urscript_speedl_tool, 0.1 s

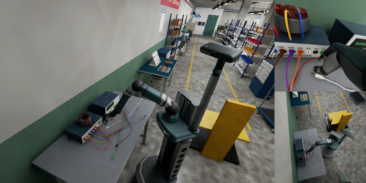R -257 1043 1062, -27 90 -34, -65 9 76, 14, tips 15 26 124, 15 67 125, 7 43 74. Base. Camera 1108, 4 51 86, 100 -8 0

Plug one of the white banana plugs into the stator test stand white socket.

speedl(in_tool([-0.035, 0.000, 0.028, -0.05, -0.16, -0.23]), a=5)
rq_move(219)
set_thumb([0.000, 0.000, 0.000])
set_index([0.000, 0.000, 0.000])
set_middle([0.000, 0.000, 0.000])
set_base([0.000, 0.000, 0.00])
